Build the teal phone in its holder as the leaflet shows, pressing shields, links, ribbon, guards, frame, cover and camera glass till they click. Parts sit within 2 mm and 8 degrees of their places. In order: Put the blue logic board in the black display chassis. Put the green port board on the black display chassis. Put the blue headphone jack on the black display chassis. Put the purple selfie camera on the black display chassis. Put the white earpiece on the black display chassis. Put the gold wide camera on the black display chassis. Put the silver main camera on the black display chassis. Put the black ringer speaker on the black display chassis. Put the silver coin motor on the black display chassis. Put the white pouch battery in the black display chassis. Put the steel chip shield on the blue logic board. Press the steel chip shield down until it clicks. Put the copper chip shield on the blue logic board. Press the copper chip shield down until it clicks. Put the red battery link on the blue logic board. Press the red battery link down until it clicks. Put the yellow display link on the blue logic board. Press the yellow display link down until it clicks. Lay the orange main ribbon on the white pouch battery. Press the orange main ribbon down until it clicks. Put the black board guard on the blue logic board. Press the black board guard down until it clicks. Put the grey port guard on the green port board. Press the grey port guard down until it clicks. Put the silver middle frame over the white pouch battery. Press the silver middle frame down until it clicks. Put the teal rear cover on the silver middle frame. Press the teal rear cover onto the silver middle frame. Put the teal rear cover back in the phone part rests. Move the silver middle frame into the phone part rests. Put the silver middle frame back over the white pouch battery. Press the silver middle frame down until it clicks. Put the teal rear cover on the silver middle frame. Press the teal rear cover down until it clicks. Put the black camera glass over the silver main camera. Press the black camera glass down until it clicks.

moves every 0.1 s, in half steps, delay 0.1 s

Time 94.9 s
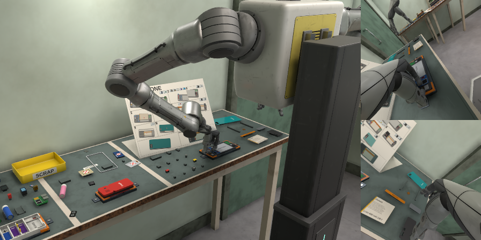C521 R611640644500600500436500576104t509490633i525612635m507613635r489613631e690528615 L536665585502600500432501427004t517464622i518434624m507453576r489456567e456570523

L492464507501500502500i500501500r500501503
L492470507m500500502
L491478505501500502500m500500502r500500502
L494486502m500500502
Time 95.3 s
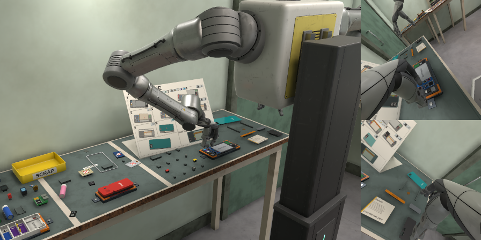C521 R611639644500600500436500576104t509490633i525612635m507613635r489613631e690528615 L534660586501600500432500427004t517464622i518434624m507454578r489457570e455564526

Lm500499502
hold
hold
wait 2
L489498478500502500500t500503501i500497500
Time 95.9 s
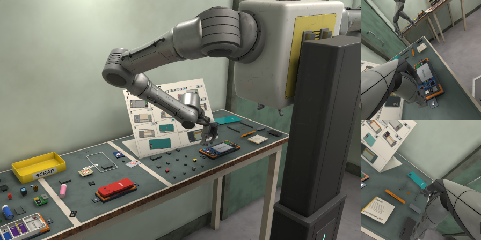C521 R611639644500600500436500576104t509490633i525612635m507613635r489613631e690528615 L534659587500600500432500427004t517464622i518434624m507453580r489457571e454563526

L476498455500504500500
L459500427500508500500
L449502407500510500500t500501500
L443502396500510500500e453478422
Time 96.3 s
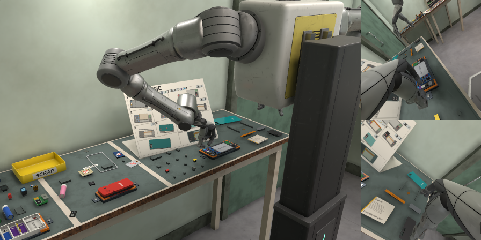C521 R611640644500600500436500576104t509490633i525612635m507613635r489613631e690528615 L528659577500600500429500430008t517467623i518432624m507453580r489457571e447562515

L446502397500510500500e460478422
L459502421498510501500
L471502446
L482502468498504499500
